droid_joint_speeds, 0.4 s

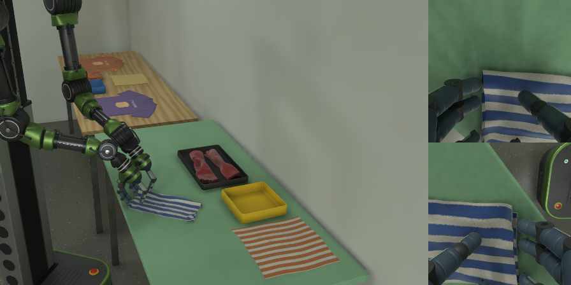R joints -22 -2 79 -16 -35 -149, 494 -60 29, 7 10 -99, -100 -5 -7, 40, tips 0 -29 146, 12 28 147, -12 28 147. L joints -29 1 77 -28 -39 -131, 490 24 28, 7 -10 -99, 100 4 6, 40, tips 0 29 146, 12 -28 146, -12 -28 147. Torso joints 840. Base. Camera 1186 -1470 1014, -23 87 -43, 96 27 3

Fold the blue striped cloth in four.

[-0.01, 0.02, -0.06, -0.03, 0.04, 0.03, 0.69, 0.000, 0.000, 0.000, 0.000, 0.000, 0.000, 0.000, 0.000, 0.000, 0.00, 0.01, -0.05, -0.03, 0.04, 0.04, 0.68, 0.000, 0.000, 0.000, 0.000, 0.000, 0.000, 0.000, 0.000, 0.000, 0.000, 0.000, 0.000, 0.000]
